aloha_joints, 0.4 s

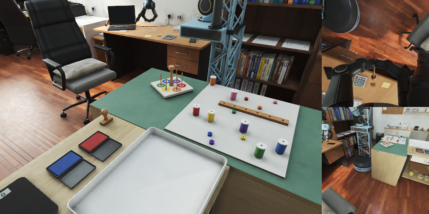R joints 11 27 4 113 -2 39 -27, 648 -86 994, 0 0 -100, 93 36 0, 0, tips 0 -12 158, 30 116 164, 0 6 161, -30 116 163. Torso joints 538. Base. Camera -498 1539 1390, 45 -70 -56, -85 -53 -2
[0.198, 0.479, 0.064, 1.978, -0.041, 0.684, -0.479, 0.00, 0.000, -0.012, 0.158, 0.030, 0.116, 0.164, 0.000, 0.006, 0.161, -0.030, 0.116, 0.163, 0.538, 0.000, 0.000, 0.000]

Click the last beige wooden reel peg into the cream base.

[0.198, 0.477, 0.064, 1.981, -0.041, 0.682, -0.479, 0.00, 0.000, -0.009, 0.156, 0.030, 0.116, 0.164, 0.000, 0.000, 0.158, -0.030, 0.116, 0.163, 0.538, -0.108, -0.001, 0.024]
